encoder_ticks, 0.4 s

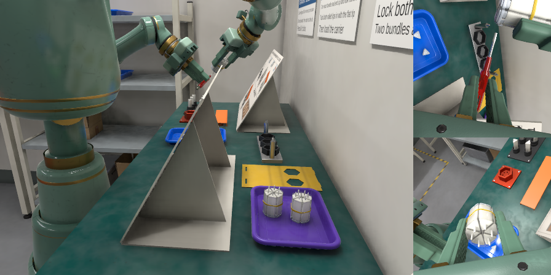R joints 73 30 -87 75 -78 72 -81, 482 -47 252, -20 70 -68, 98 7 -21, 36. L joints 27 14 -61 113 34 -81 -64, 395 -72 212, 51 -52 -68, 20 -70 68, 12. Torso joints 466. Base. Camera -136 -860 360, 53 78 -33, 82 -57 -1
2880,2392,1061,2897,1159,2870,1130,36,2354,2202,1359,3339,2440,1127,1324,12,466,0,0,2048

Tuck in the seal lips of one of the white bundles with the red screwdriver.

2879,2391,1064,2898,1153,2871,1053,0,2354,2204,1361,3344,2444,1124,1326,0,466,0,0,2048
